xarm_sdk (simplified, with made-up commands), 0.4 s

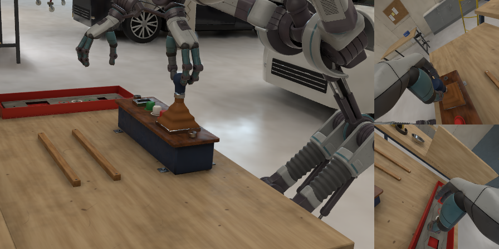R 816 -249 196, 1 0 -100, 98 19 1, 79, tips 21 8 153, 30 108 155, 5 108 155. L 657 270 258, 1 1 -100, 31 -95 0, 41, tips 22 -27 153, 30 -88 155, 6 -88 155. Base. Camera 1107 1714 606, -30 -90 -31, -95 30 6
right.set_servo_cartesian([815.6, -249.3, 195.8, 179.6, 0.2, 101.0])
right.set_gripper_position(567)
right.move_thumb(21.2, 8.0, 153.3)
right.move_index(30.1, 107.8, 154.8)
right.move_middle(5.5, 107.8, 155.0)
left.set_servo_cartesian([657.2, 270.1, 258.3, -179.8, -0.4, 18.1])
left.set_gripper_position(289)
left.move_thumb(21.5, -27.0, 153.3)
left.move_index(29.9, -88.0, 154.8)
left.move_middle(5.6, -87.9, 154.6)
base.move(0.0, 0.0, 0.0)

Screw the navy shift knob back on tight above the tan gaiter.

right.set_servo_cartesian([815.5, -249.1, 195.6, 179.6, 0.2, 101.0])
right.move_thumb(21.1, 8.2, 153.4)
right.move_index(30.0, 107.6, 154.8)
right.move_middle(5.5, 107.6, 155.0)
left.set_servo_cartesian([657.5, 269.8, 258.5, -179.8, -0.4, 15.8])
left.set_gripper_position(163)
left.move_thumb(22.5, -41.7, 150.3)
left.move_index(29.9, -77.9, 153.0)
left.move_middle(5.5, -82.8, 153.1)
base.move(-0.1, 0.1, 0.0)
